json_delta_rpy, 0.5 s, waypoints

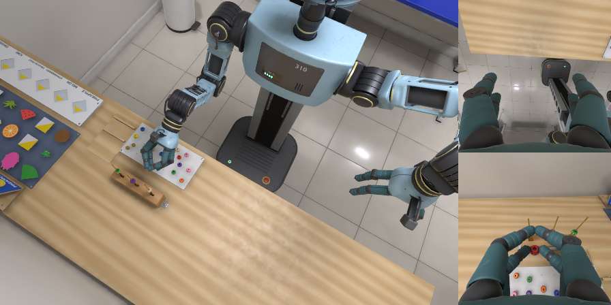R 533 -243 190, 82 -5 -57, -6 -100 0, 0, tips 19 -6 130, 19 7 130, -19 14 131, -19 -15 131. L 404 342 456, 0 0 -100, 0 -100 0, 112, tips 19 66 131, 19 -66 131, -19 -66 131, -19 66 131. Base. Camera 716 68 1078, -36 -12 -93, -47 88 6

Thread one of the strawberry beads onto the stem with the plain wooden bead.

{"right": {"position": {"x": 43.4, "y": 10.9, "z": 22.1}, "rotation": {"roll": 0.0, "pitch": -0.8, "yaw": 0.3}, "thumb": {"thumb_x": 0.0, "thumb_y": 2.1, "thumb_z": -0.8}, "index": {"index_x": 0.0, "index_y": -3.5, "index_z": -1.3}, "middle": {"middle_x": 0.0, "middle_y": -4.9, "middle_z": -1.7}, "ring": {"ring_x": 0.0, "ring_y": 4.9, "ring_z": -1.7}}, "left": {"position": {"x": 0.7, "y": 0.2, "z": -0.3}, "rotation": {"roll": -0.1, "pitch": 0.0, "yaw": 0.0}}}
